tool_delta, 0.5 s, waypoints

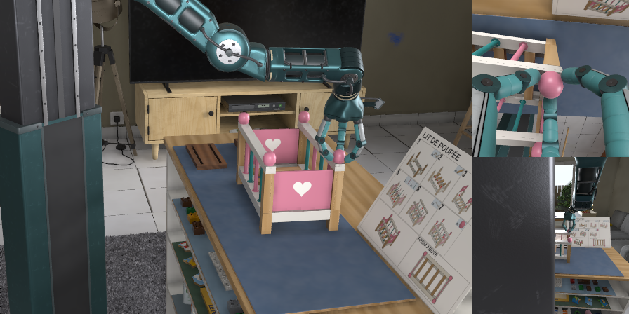R 270 589 1551, 0 100 0, -19 0 -98, 30, tips 0 -23 151, 21 12 151, -20 12 151. Base. Camera 795, 1 36 93, 100 -4 0

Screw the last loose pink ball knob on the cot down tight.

R500500499500500472505t500498501i502501501m498501501 B500500500
